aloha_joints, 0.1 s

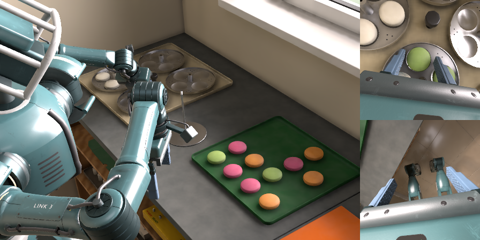R joints 100 16 -78 106 -76 101 -87, 353 0 994, 0 0 -100, 0 -100 0, 110. L joints 94 136 -113 111 -137 61 79, 105 703 793, 4 58 -82, 100 -6 0, 64. Torso joints 307. Base. Camera 668 -983 1824, -21 81 -55, 98 19 -9
[1.648, 2.371, -1.980, 1.945, -2.397, 1.064, 1.387, 0.58, 1.748, 0.276, -1.362, 1.856, -1.331, 1.765, -1.519, 1.00, 0.307, 0.000, 0.000, 0.000]

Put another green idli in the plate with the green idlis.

[1.621, 2.379, -1.917, 1.974, -2.359, 1.100, 1.371, 0.58, 1.748, 0.277, -1.362, 1.857, -1.331, 1.764, -1.519, 1.00, 0.307, 0.000, 0.000, 0.000]
